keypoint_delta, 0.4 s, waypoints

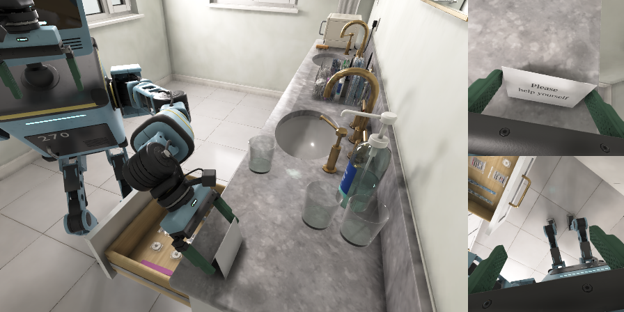R -411 221 529, 0 100 0, -92 0 -39, 110. L -19 444 292, 62 74 -24, -38 1 -92, 110. Camera 674, 1 61 79, 100 -2 0

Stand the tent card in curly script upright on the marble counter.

R500500500 L436484538481518509480518510
